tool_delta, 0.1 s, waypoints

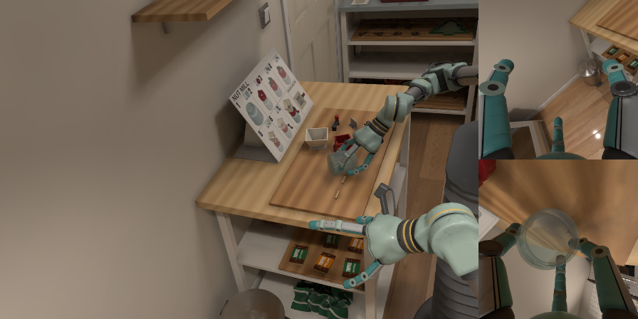R 181 926 1165, -69 71 -12, 17 0 -99, 64, tips 0 -69 148, 19 17 150, -19 16 150. L 85 705 636, -69 52 50, 63 9 77, 142, tips 0 82 147, 71 -41 147, -71 -41 147. Base. Camera 986, -11 58 81, 98 18 0

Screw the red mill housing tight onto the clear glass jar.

R480503486500504482485t500520502i493490496m506489497 L500500500500500500500 B500500500
